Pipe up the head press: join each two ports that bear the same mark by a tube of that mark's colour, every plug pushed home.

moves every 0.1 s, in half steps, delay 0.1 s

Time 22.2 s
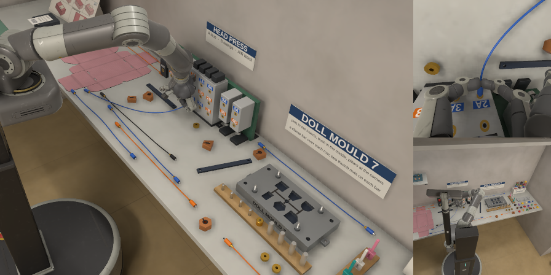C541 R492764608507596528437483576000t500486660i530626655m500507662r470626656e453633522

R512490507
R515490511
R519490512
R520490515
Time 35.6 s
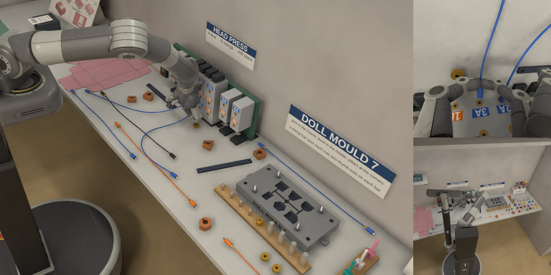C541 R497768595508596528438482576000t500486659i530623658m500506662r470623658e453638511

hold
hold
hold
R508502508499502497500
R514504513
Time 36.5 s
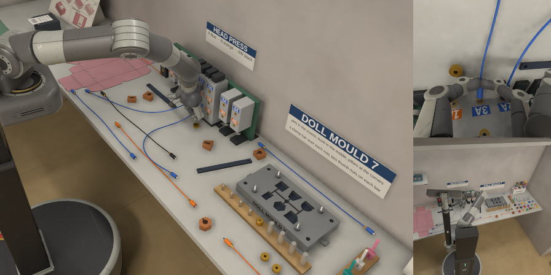C541 R500768598508596528439483578000t500486659i530626655m500506662r470626656e454639514

R505494504
R505488504
R505486504
R506484502
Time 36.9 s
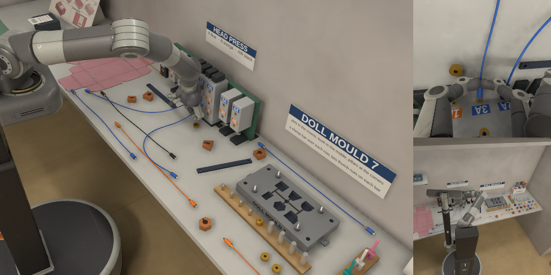C541 R500767598508596527439483578000t500486659i530626655m500506662r470626656e454638514

R506482502
R506480502
R507480503
R509480504
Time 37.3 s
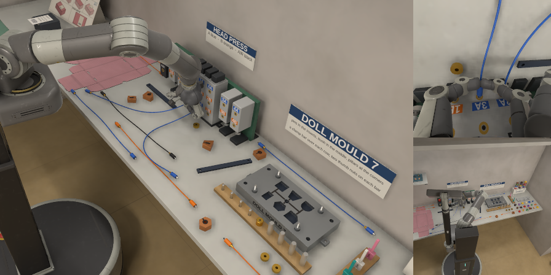C541 R499765597508596527439483578000t500486660i530626655m500506662r470626656e453637513

R513484505
R514490508
R515492511
R516492513
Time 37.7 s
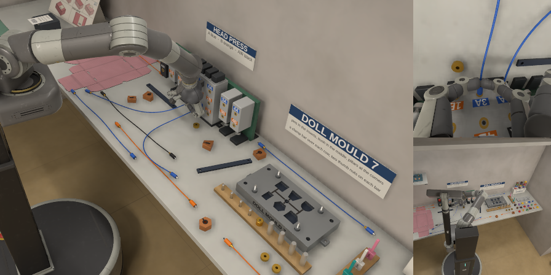C541 R500764598507596527440483578000t500485660i530626655m500506662r470626656e453637513

R520492515
R518492514
R520492515
R522492516r500501499
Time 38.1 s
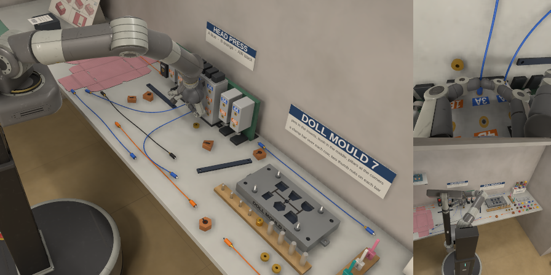C541 R501764598507596527439483577000t500485660i530626655m500506662r470626656e454638514

R523490518
hold
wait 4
R524490519
R526490520e502504505
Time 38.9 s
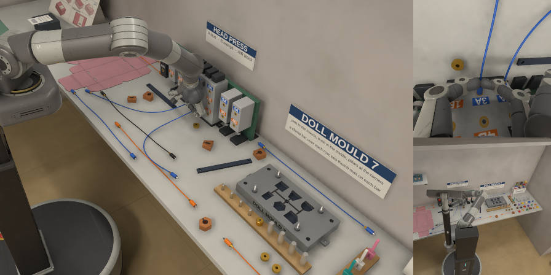C541 R501764598507596527438483577000t500485660i530626655m500506662r470626655e454638514

R527490522e502506505
Re501504507
hold
hold
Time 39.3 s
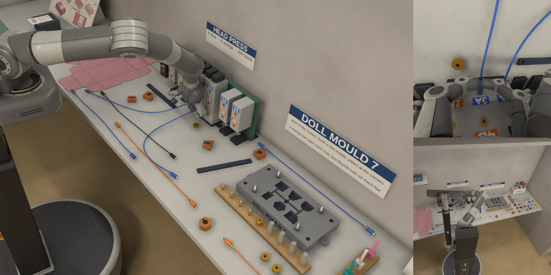C541 R501764598507596527438483577000t500485660i530626655m500506662r470626655e454639513

hold
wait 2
R512492512
R501494503
R498496499
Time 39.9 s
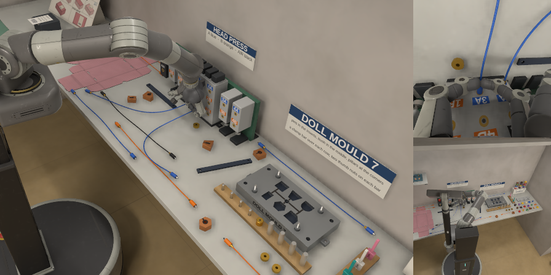C541 R501764598508596528438483577000t500485660i530626655m500506662r470626655e453637513

hold
hold
R499496502t500503498i500498501m500500496r500498502
Rt500494499m500515497
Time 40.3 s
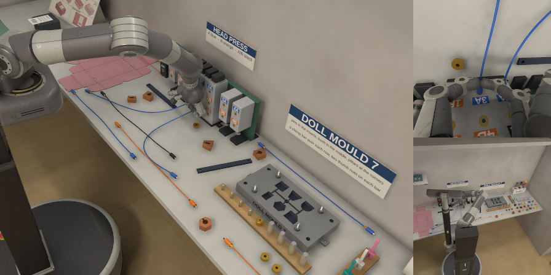C541 R501764598508596528438483577000t500485660i530626656m500506662r470626656e453637513

Rt500483497i500499501m500526496
Rt500472498m500534499
Rt500475507m500529515
Rt500475517m500520517
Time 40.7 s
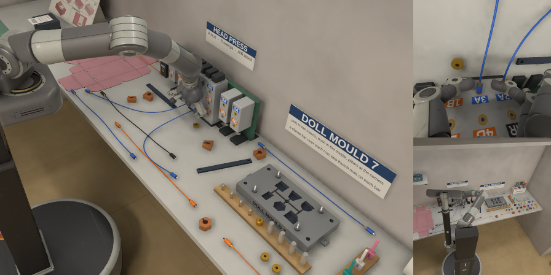C541 R501763598509596528438483577050t500464659i530625656m500537662r470624657e453636513

Rt500476516m500520515
Rt500483511m500518509
R498506504m500521506
Rm500522504
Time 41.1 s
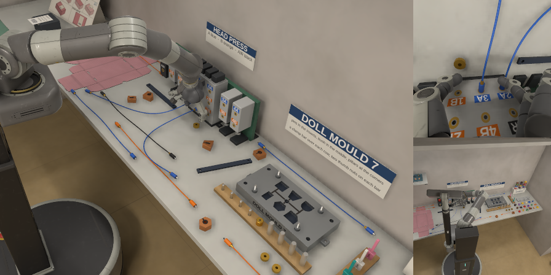C541 R502762597509595528439483577082t500441676i530625657m500546677r470624657e453636511

Rm500523502
Rm500525501
R494510515t500499500m500527500
Rm500529499
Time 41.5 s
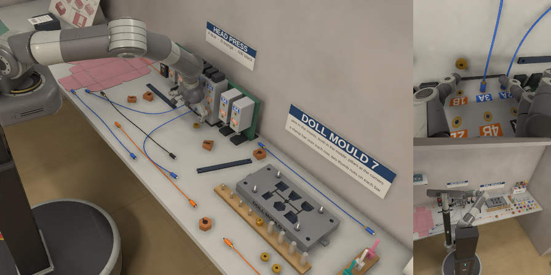C541 R502762596508595529439482577085t500440676i530625657m500548679r470624657e453637510

R491508516t500499500m500530498
R488498512m500532497
R482486506m500534496
R467474490m500535495
